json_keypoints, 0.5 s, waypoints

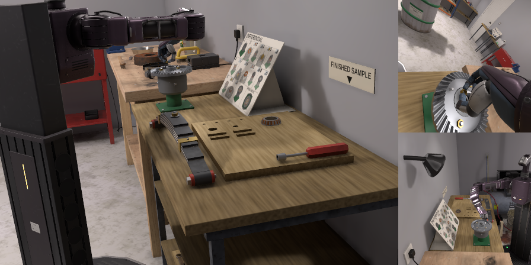R 520 -35 192, 0 0 -100, -3 100 0, 4, tips 14 27 91, 15 48 91, 5 38 53, -9 36 47, -18 35 43. Base. Camera -940 -1317 514, 75 59 -31, 60 -80 -7
{"arm": {"points": [520.2, -34.9, 312.1, 520.6, -47.2, 192.1, 520.0, -23.4, 192.0], "thumb": [14.5, 26.7, 90.8], "index": [15.3, 48.3, 91.5], "middle": [5.0, 37.8, 52.9], "ring": [-8.7, 36.0, 47.2], "little": [-18.5, 35.3, 42.7]}, "base": [0.0, 0.0, 0.000]}

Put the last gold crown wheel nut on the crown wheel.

{"arm": {"points": [516.6, -22.4, 295.3, 517.4, -32.6, 175.4, 515.7, -12.7, 175.3], "thumb": [15.6, 31.2, 88.8], "index": [16.2, 42.6, 88.6], "ring": [-8.1, 34.7, 47.8], "little": [-18.0, 34.4, 43.4]}, "base": [-0.3, -0.4, 0.000]}
